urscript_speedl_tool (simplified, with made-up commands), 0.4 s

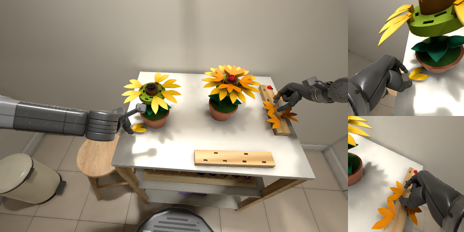R 414 489 432, -29 96 2, 8 0 100, 17, tips 15 24 125, 15 69 126, 7 44 74, -10 41 66, -22 39 59. L -172 520 346, 19 98 9, 40 0 -91, 13, tips 14 -27 125, 15 -66 126, 7 -44 74, -10 -41 66, -21 -39 59. Base. Head 5 49. Camera 1359, 0 79 61, 100 1 0

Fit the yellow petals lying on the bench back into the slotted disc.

right: speedl(in_tool([0.000, 0.000, 0.000, 0.00, 0.00, 0.00]), a=5)
right: rq_move(211)
right: set_thumb([0.000, 0.000, 0.000])
right: set_index([0.000, 0.000, 0.000])
right: set_middle([0.000, 0.000, 0.000])
right: set_ring([0.000, 0.000, 0.000])
right: set_little([0.000, 0.000, 0.000])
left: speedl(in_tool([-0.005, 0.000, 0.023, 0.00, 0.00, 0.00]), a=5)
left: rq_move(220)
left: set_thumb([0.000, 0.000, 0.000])
left: set_index([0.000, 0.000, 0.000])
left: set_middle([0.000, 0.000, 0.000])
left: set_ring([0.000, 0.000, 0.000])
left: set_little([0.000, 0.000, 0.000])
set_base([0.000, 0.000, 0.000])
set_head([0.00, 0.00])
